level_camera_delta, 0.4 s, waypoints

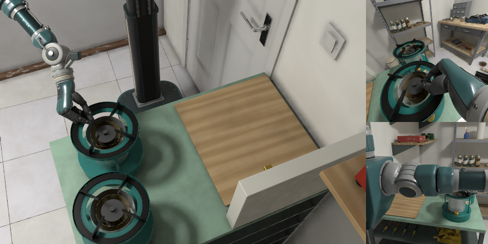R -266 997 652, 65 70 -29, -39 -2 -92, 0, tips 15 40 124, 17 52 125, 6 45 63, -10 43 56, -22 42 51. Base. Camera 1212, 2 84 55, 100 -3 0

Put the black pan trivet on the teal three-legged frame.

R501502500500500500500t501507497i502492497m500500500r500500500l501499501 B500500500
